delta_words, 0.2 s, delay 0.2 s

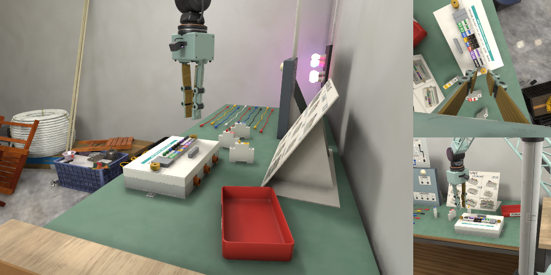R -47 189 853, -2 100 -2, -64 0 76, 31. Base. Camera 1202, 0 31 95, 100 0 0

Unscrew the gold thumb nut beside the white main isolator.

R right 7 down 26 away 21 tipaway 1 ccw 2 tipright 1 B500500500
